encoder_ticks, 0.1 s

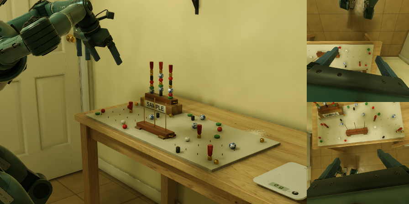R joints 139 72 -113 128 -81 75 36, 409 -248 348, 47 17 -87, 35 -94 1, 110. L joints 111 25 -90 100 -69 96 -105, 412 60 320, 0 0 -100, 0 100 0, 110. Torso joints 371. Base. Camera -83 -1640 590, 42 87 -26, 90 -44 -1
3634,2862,760,3507,1124,2906,2460,110,3316,2336,1023,3181,1260,3135,858,110,371,0,0,2048

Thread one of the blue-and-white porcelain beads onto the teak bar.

3634,2862,760,3507,1124,2906,2459,110,3316,2335,1023,3180,1260,3135,858,110,371,16,-22,2060
